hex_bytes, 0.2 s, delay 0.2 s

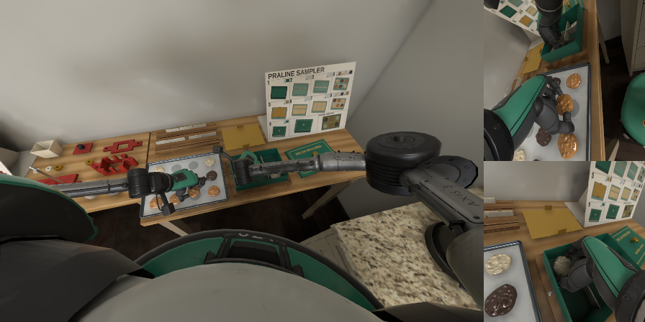R -10 576 367, -29 94 19, 53 -1 85, 28, tips 12 18 124, 14 78 125, 7 43 70, -9 41 62, -21 40 57. L -182 576 245, 0 100 -1, -73 -1 -68, 25, tips 16 -20 106, 16 -75 108, 6 -44 67, -10 -41 59, -21 -41 53. Base. Head 8 56. Camera 609, 0 83 56, 100 0 0

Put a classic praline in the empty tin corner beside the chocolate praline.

800800800800800800A6F80C7F17FF800800800800800800800800800800800800800800800800800800C71800800800800800800800800800800800800800800800800800800800800
